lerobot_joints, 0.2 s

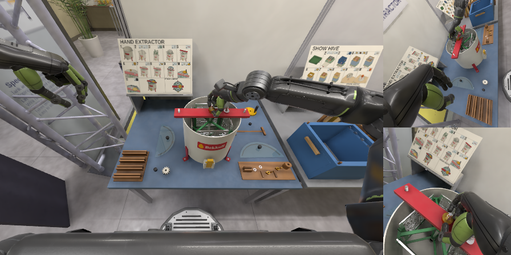R joints 95 47 -95 110 69 -50 64, 510 -84 1016, -5 31 -95, 97 25 3, 16, tips 17 25 106, 17 68 108, 6 43 73, -10 41 63, -22 39 58. L joints 111 80 -72 113 117 -87 -8, 358 299 1194, 0 0 -100, -64 77 0, 15, tips 15 -32 124, 23 -62 125, 6 -62 125, -10 -40 66, -22 -39 60. Torso joints 432. Base. Camera 99 1 1396, 64 0 -77, 0 -100 0
{"right_j1.pos": 94.9, "right_j2.pos": 46.9, "right_j3.pos": -95.4, "right_j4.pos": 110.3, "right_j5.pos": 68.8, "right_j6.pos": -50.4, "right_j7.pos": 63.7, "right_grip.pos": 17, "right_thumb_x.pos": 17.1, "right_thumb_y.pos": 25.1, "right_thumb_z.pos": 106.4, "right_index_x.pos": 17.3, "right_index_y.pos": 68.4, "right_index_z.pos": 108.2, "right_middle_x.pos": 6.3, "right_middle_y.pos": 43.5, "right_middle_z.pos": 72.6, "right_ring_x.pos": -10.3, "right_ring_y.pos": 41.0, "right_ring_z.pos": 63.0, "right_little_x.pos": -21.9, "right_little_y.pos": 39.3, "right_little_z.pos": 58.4, "left_j1.pos": 110.9, "left_j2.pos": 80.0, "left_j3.pos": -71.6, "left_j4.pos": 113.2, "left_j5.pos": 117.3, "left_j6.pos": -87.2, "left_j7.pos": -8.1, "left_grip.pos": 15, "left_thumb_x.pos": 15.4, "left_thumb_y.pos": -32.2, "left_thumb_z.pos": 123.9, "left_index_x.pos": 23.1, "left_index_y.pos": -61.6, "left_index_z.pos": 125.2, "left_middle_x.pos": 6.2, "left_middle_y.pos": -61.8, "left_middle_z.pos": 125.2, "left_ring_x.pos": -9.8, "left_ring_y.pos": -40.3, "left_ring_z.pos": 65.9, "left_little_x.pos": -21.7, "left_little_y.pos": -38.6, "left_little_z.pos": 59.9, "t1.pos": 431.7, "forward.pos": 0.0, "left.pos": 0.0, "turn_left.pos": 0.0}

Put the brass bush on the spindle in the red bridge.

{"right_j1.pos": 94.7, "right_j2.pos": 46.9, "right_j3.pos": -95.4, "right_j4.pos": 110.1, "right_j5.pos": 68.8, "right_j6.pos": -50.2, "right_j7.pos": 63.6, "right_grip.pos": 13, "right_thumb_x.pos": 17.1, "right_thumb_y.pos": 26.6, "right_thumb_z.pos": 105.9, "right_index_x.pos": 17.3, "right_index_y.pos": 62.4, "right_index_z.pos": 108.2, "right_middle_x.pos": 6.3, "right_middle_y.pos": 43.5, "right_middle_z.pos": 74.6, "right_ring_x.pos": -10.3, "right_ring_y.pos": 40.0, "right_ring_z.pos": 66.0, "right_little_x.pos": -21.6, "right_little_y.pos": 39.4, "right_little_z.pos": 58.5, "left_j1.pos": 110.9, "left_j2.pos": 79.9, "left_j3.pos": -71.6, "left_j4.pos": 113.2, "left_j5.pos": 117.2, "left_j6.pos": -87.2, "left_j7.pos": -8.2, "left_grip.pos": 16, "left_thumb_x.pos": 15.3, "left_thumb_y.pos": -31.7, "left_thumb_z.pos": 123.8, "left_index_x.pos": 23.1, "left_index_y.pos": -61.7, "left_index_z.pos": 125.2, "left_middle_x.pos": 6.2, "left_middle_y.pos": -62.6, "left_middle_z.pos": 125.3, "left_ring_x.pos": -9.8, "left_ring_y.pos": -40.3, "left_ring_z.pos": 65.7, "left_little_x.pos": -21.4, "left_little_y.pos": -38.5, "left_little_z.pos": 59.2, "t1.pos": 431.8, "forward.pos": 0.1, "left.pos": 0.0, "turn_left.pos": 0.0}
